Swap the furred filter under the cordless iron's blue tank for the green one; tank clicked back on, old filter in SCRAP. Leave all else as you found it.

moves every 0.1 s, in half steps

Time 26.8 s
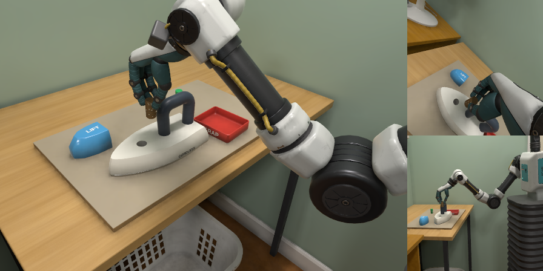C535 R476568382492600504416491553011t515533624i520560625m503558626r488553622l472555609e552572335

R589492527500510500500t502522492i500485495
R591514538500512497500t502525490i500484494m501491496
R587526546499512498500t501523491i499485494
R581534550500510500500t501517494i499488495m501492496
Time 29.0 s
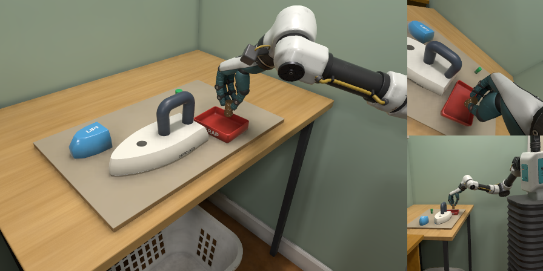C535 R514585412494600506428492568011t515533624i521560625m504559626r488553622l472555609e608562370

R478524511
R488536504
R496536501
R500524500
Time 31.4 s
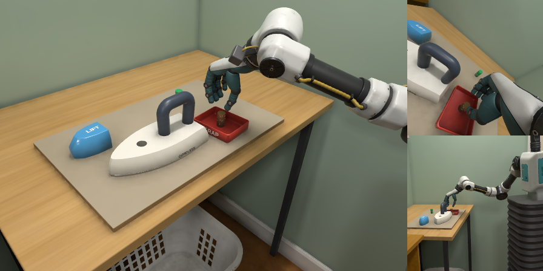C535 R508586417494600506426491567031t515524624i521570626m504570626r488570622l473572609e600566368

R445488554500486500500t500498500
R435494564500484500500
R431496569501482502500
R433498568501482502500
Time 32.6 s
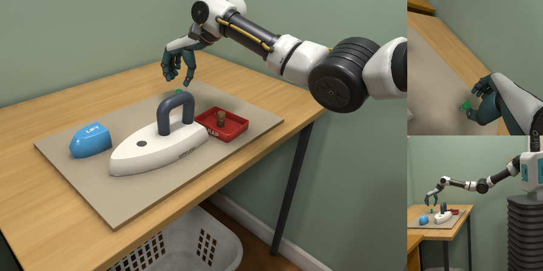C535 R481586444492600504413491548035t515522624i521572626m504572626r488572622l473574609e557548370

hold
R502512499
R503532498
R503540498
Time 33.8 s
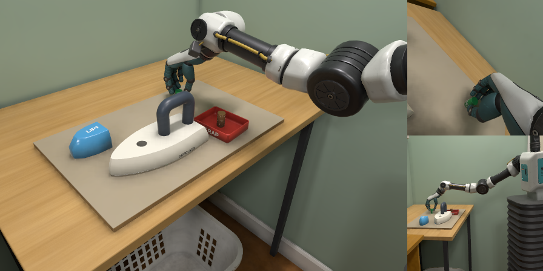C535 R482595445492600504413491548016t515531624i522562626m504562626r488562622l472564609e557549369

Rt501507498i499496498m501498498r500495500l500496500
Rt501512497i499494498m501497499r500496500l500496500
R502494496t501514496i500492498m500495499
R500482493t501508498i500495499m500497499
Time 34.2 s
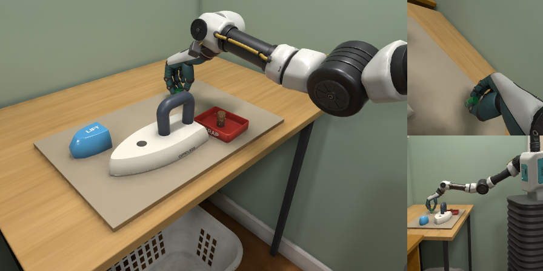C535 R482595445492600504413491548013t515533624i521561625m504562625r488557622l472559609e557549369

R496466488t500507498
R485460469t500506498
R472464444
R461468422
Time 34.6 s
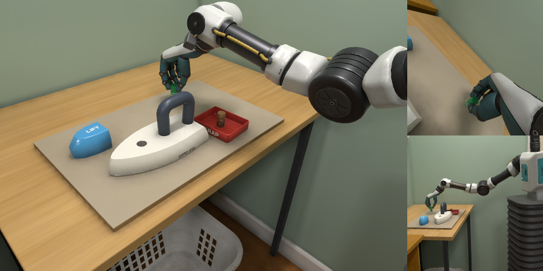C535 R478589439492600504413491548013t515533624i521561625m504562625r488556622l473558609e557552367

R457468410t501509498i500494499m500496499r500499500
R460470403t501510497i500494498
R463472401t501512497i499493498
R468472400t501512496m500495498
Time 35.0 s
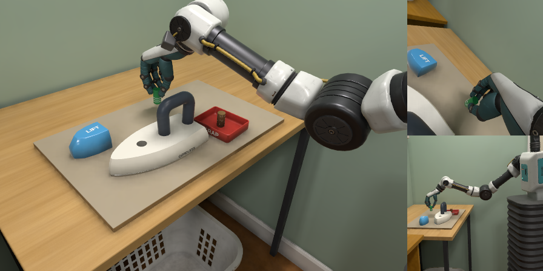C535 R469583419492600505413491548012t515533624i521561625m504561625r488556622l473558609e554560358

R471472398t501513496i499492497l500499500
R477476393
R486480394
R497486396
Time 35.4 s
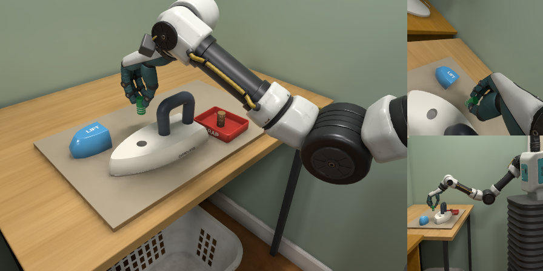C535 R465579400492600505413491548012t515534624i521561625m503561625r488556622l472557609e550566345

R508492401
R516506422
R517520448
R512518472t501510497i500493498
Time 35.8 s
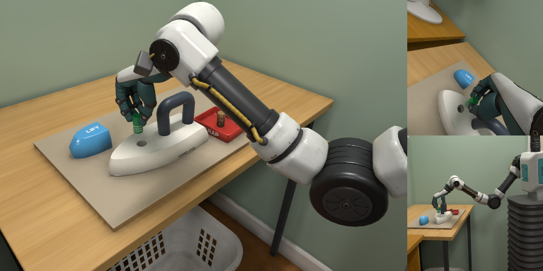C535 R467580381492600505413491548012t515534624i521561625m503561625r488556622l472557609e551573332

R506506488t500508498i500494499m501496499
hold
hold
hold
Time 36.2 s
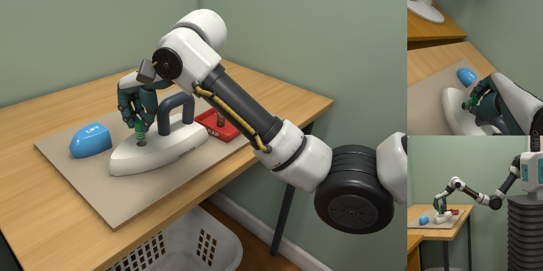C535 R468581380492600504413491548013t515533624i521560626m504561626r488556622l472557609e552573331

R500500497
R500504497502500499500
R502506496503500500500
R502506496
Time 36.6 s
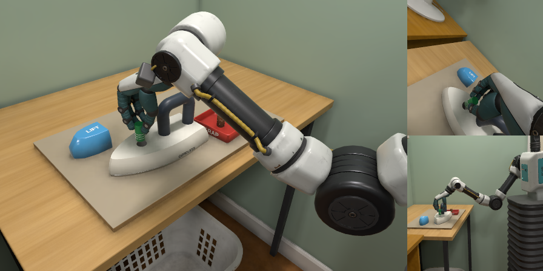C535 R467583380492600505413491548013t515533624i521560626m504561626r488556622l472557609e552574330

R502506496503500500500
R503508498
R503508498
R502508499
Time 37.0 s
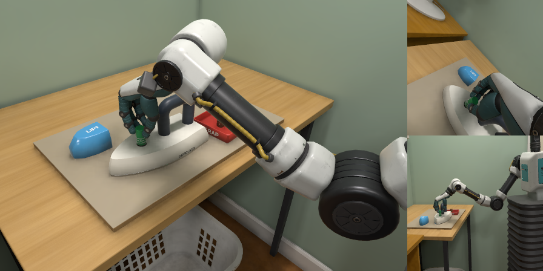C535 R468585380492600506413490547013t515533624i521560626m504561626r488556622l472557609e554575330

R500506497
R500506497
R500506497
R500508497t501510497
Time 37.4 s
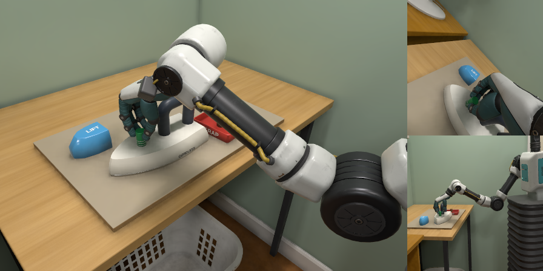C535 R468587380492599506413490548013t515533624i521560626m504561626r488556622l472557609e554575329

R500510497t501511497i500494498m500496498
R500496497t501513496i500493497m500495498
hold
hold
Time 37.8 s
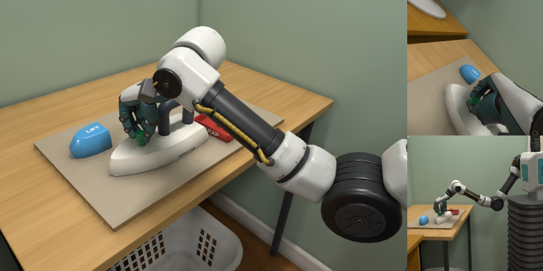C535 R468587380493600506413491548012t515533624i522560625m504561625r488556622l472557609e554575329

Rt502513496
hold
hold
Rt502516495i499492498m500494498
Rt503520493i499490497m500493497
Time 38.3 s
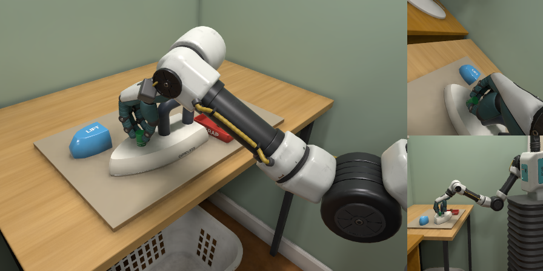C535 R468587380492600506413490548012t515533624i522560625m504561625r488556622l472557609e554575329

Rt503521492i499489496
R500498497t503521492i499487495m501491496r500499500l500499500
R500502497
R502506499t502517494i498489496m501492497
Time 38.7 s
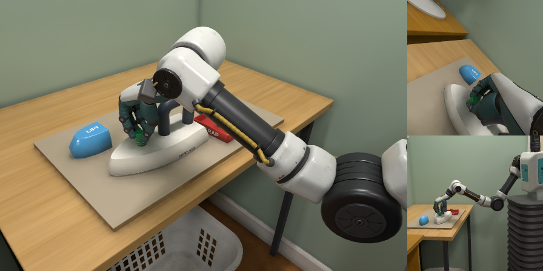C535 R468587380492599506413490548011t515535624i522560625m504561625r488555622l472557609e554575329

R502510499t501515495i498491497r500499500
R502514499t502517494i499489497
R503516498t502520493i499488496m501492497
R503518498t502521492i499487495m501491496
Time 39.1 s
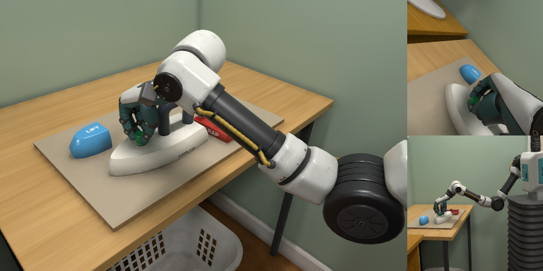C535 R467588380492599507413490547011t516534624i521560626m504561625r488554622l472556609e555576329

R503518498
R502518496
R502518496
hold
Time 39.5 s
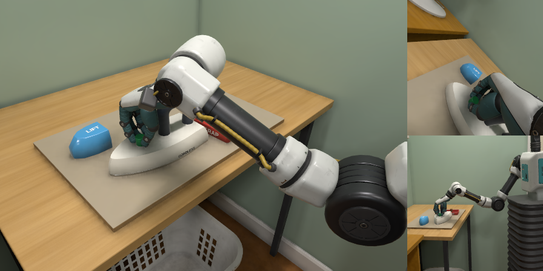C535 R467590380491599507413489548011t516534624i521560625m504561625r488554622l472556609e555576329

hold
R503506498
R503498498t501515495i499490497m500493498
Rt500505498i500497499m500498499
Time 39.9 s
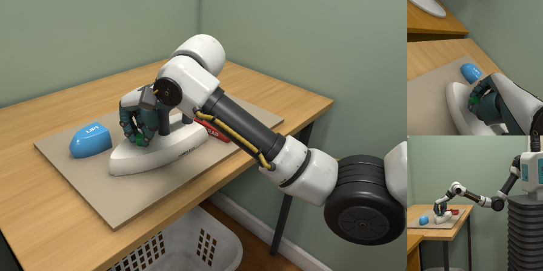C535 R467590380492599506413490548011t516534624i521560626m504561626r488554622l472556609e555576329

R502498496t500499500i500501500m500501500r500501500l500501500
Rt500497500i500503500m500503500r500504500l500504500
Rt500496500i500504500m500504500r500505500l500505500
Rl500504500
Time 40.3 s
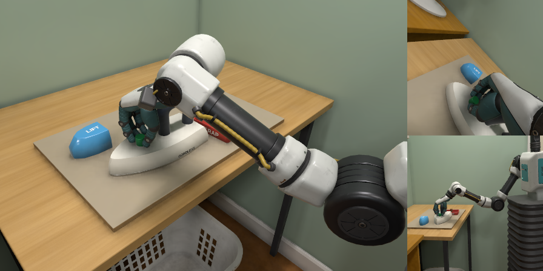C535 R468590380492600506413490548018t516532624i521564626m504565625r488558622l472561609e555576329

Rt500497500i500502500
R502496499r500501500
R502492499t500494501i500504500m500503500r500508500l500508500
R502474499t500493501r500510500l500510500
R499454498t500495501
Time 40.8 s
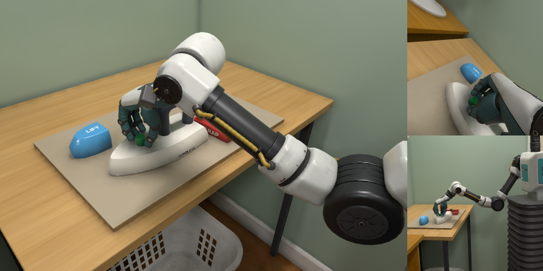C535 R468590380492600506413490548025t516527624i521567626m504567625r488563622l472566609e555576329

R485450503497504500500t500499500r500504500
R469462508494508499500t500496500i500505500m500505500r500506500l500506500
R443478516492512499500t500484500i500517500m500517500r500517500l500516500
R423490523490514500500t500481500i500519500m500519500r500519500l501516500
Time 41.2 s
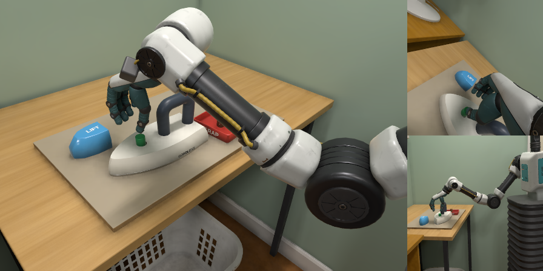C535 R463581381493600504414492551034t515522624i521572626m504571626r488572622l472575609e546569331

R414498527488516501500
R417504525487516499500
R428508523488514501500l500501500
R441512518491512501500l500501500
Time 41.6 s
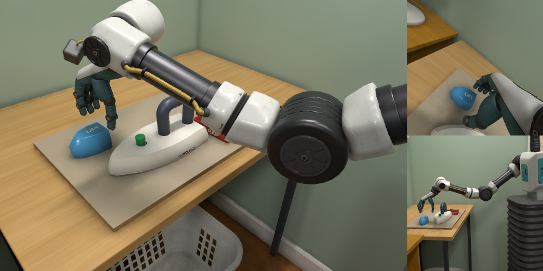C535 R445582387494600495421498561068t515505624i521589626m503588625r488589622l473589609e533553336

R464510511496510501500l500502500
R487502502
Rl500501500
hold
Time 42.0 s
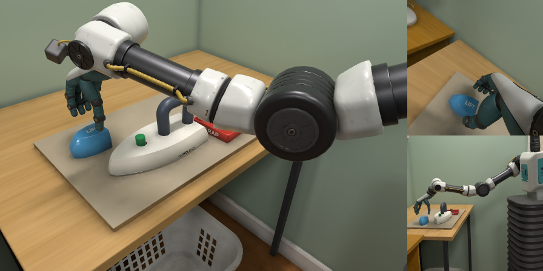C535 R439584389494599492424500565069t515505624i521589626m503588625r488589622l473590609e529547337

R500496497
hold
R500502497
R502516499500498500500
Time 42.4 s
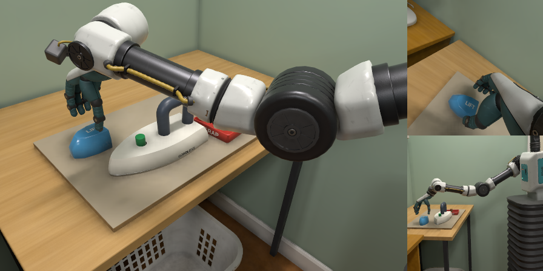C535 R439584389494599492424500565069t515505624i521589626m503588625r488589622l473591609e529547337

R503532498500496500500
R503542498
R502544496
R500536497
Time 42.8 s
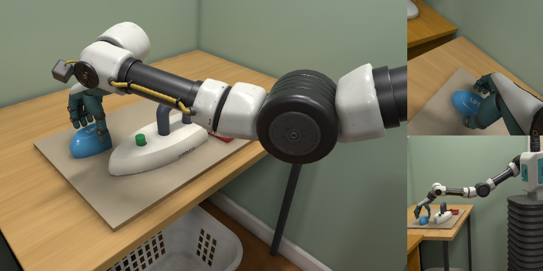C535 R439592389494599492423500564069t515505624i521589626m503588625r488589622l473591609e530548337

R500524497
R503510498
R503500498
hold
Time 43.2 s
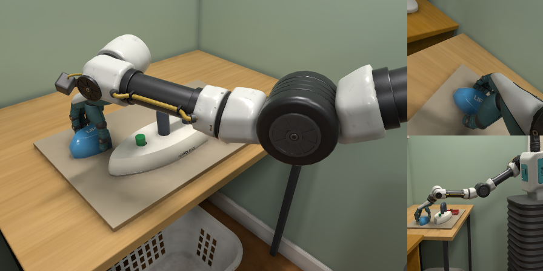C535 R439597389494599492423500564069t515505624i521589626m503588625r488589622l473591609e530549337

Rt500509500i500493500m501492500r500492500l500491501
Rt500512500i500489500m501488500r500488500l500487501
Rt500512500i500489500m500489500r500489500
Rt500505500i500499500m500499500r500496500l500498499
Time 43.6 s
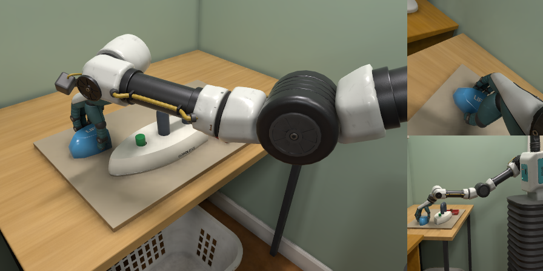C535 R439597389494599492423500564053t516512625i521580626m504580626r488579622l473579610e530549337

Rt500519497i500495499m500498498r500498499
Rt502532493i499488498m500494498r500496499
R502490496t502535491i499484497m500491498
R502472496t501535490i499480496m500486497l500497500
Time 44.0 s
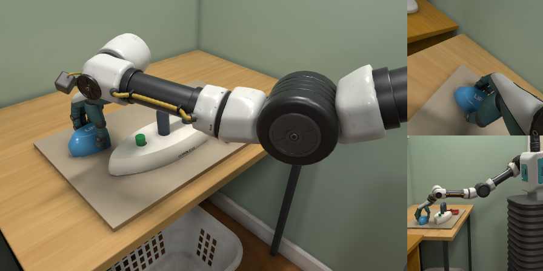C535 R439596389494599492423500564050t517516624i521581625m504581625r487580622l473580609e530549337

R506452495i500479496l500496500
R521434492
R541432488
R566440482
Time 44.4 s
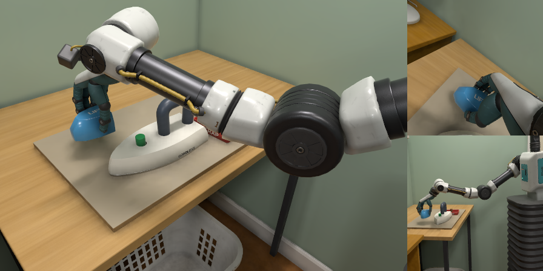C535 R443585388493599492423500564049t517516624i521580625m503580625r487580622l473576609e533553336

R582454478
R591470476500502500500t500533491i499481497m501488498
R590482477
R578496478t499532492i500482497
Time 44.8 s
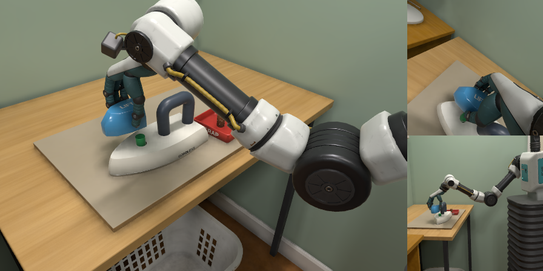C535 R461579384492599493424499564050t516516624i521580625m504580625r487580622l473576609e544566334

R557504484t499531492
R532504489t499530493i500483498
R509500496499500498500t499529493m501489498
hold
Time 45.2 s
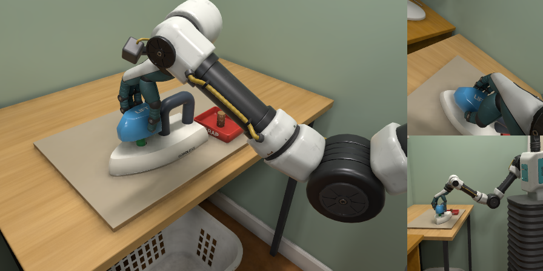C535 R468580382493599492424500564050t516515624i521580626m504580625r487580622l473576609e550571334

Rt499529493i499485498
Rt499528493
R503498498m500490498
R503502498500498500500
R504504495t500530493i500484497m500489498
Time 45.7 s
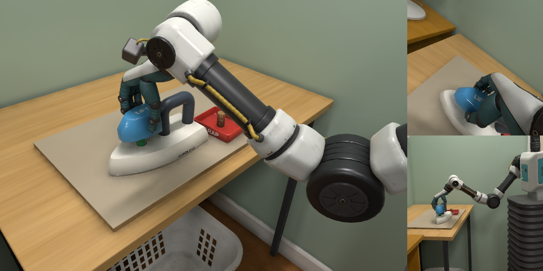C535 R468581382493599492423500564050t515515624i521580626m504580625r487580622l473576609e550571334

R502504496500498503500t500532492i500483497
R502504496r501495499
R503506498
R500506497
